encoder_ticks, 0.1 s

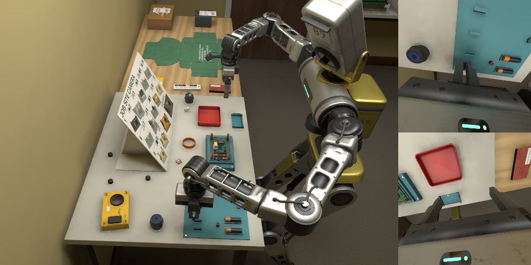R joints 97 68 -93 123 -86 92 -126, 363 -270 124, 1 0 -100, 1 -100 0, 110. L joints 73 59 -74 90 81 -91 -63, 475 339 54, 0 0 -100, -100 5 0, 9. Torso joints 378. Base. Camera 476 947 942, 0 -75 -67, -100 -3 4
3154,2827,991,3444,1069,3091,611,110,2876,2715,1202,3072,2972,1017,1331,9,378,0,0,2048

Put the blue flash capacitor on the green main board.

3154,2827,991,3444,1069,3091,611,110,2905,2698,1215,3130,2988,969,1290,0,377,0,0,2048
